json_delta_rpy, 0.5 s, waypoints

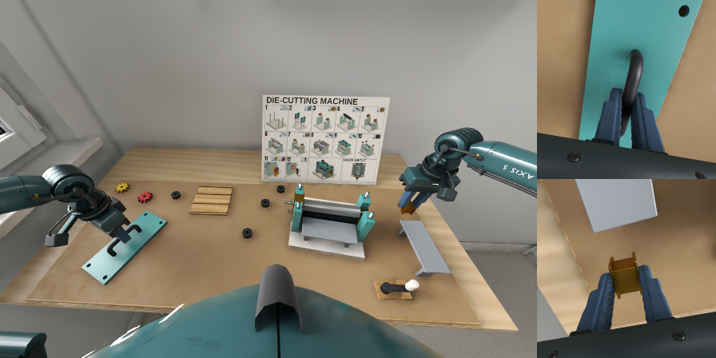R 486 -393 79, 0 0 -100, 4 100 0, 26. L 370 407 48, 0 1 -100, 42 91 1, 11. Base. Camera 111 3 540, 71 2 -71, 3 -100 0

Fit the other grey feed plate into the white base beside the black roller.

{"right": {"position": {"x": -19.1, "y": 55.6, "z": 118.2}, "rotation": {"roll": -0.1, "pitch": 0.1, "yaw": -2.9}, "grip": 0.00}, "left": {"position": {"x": -0.1, "y": -0.2, "z": 0.1}, "grip": 0.00}}
